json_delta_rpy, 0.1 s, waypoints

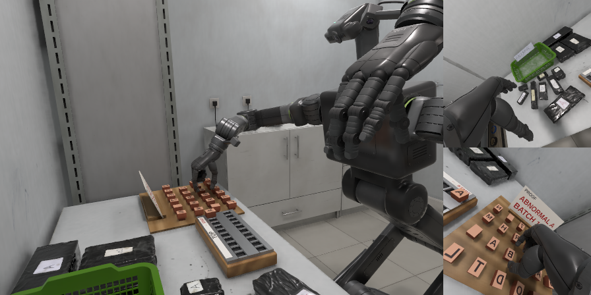R 506 -272 59, 0 0 -100, 100 1 0, 23, tips 15 21 124, 15 73 125, 7 43 74, -10 40 66, -22 39 59. L 498 397 336, 0 0 -100, -100 0 0, 96, tips 15 12 123, 21 -106 124, 4 -106 125, -13 -107 122, -28 -104 102. Base. Camera 808 664 415, -36 -91 -21, -92 38 -5

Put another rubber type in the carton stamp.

{"right": {"position": {"x": -0.2, "y": 0.7, "z": -14.4}, "grip": 0.21, "thumb": {"thumb_x": 0.5, "thumb_y": 3.0, "thumb_z": -0.5}, "index": {"index_x": 0.5, "index_y": -3.0, "index_z": -0.5}, "middle": {"middle_x": 0.0, "middle_y": 0.1, "middle_z": 0.2}, "ring": {"ring_x": -0.1, "ring_y": -0.2, "ring_z": -0.8}, "little": {"little_x": 0.5, "little_y": 0.0, "little_z": -0.3}}, "left": {"position": {"x": 0.0, "y": 0.4, "z": 0.0}, "rotation": {"roll": 0.0, "pitch": -0.1, "yaw": 0.0}}, "base": {"forward": 0.0, "left": -0.2, "turn_left": 0.0}}
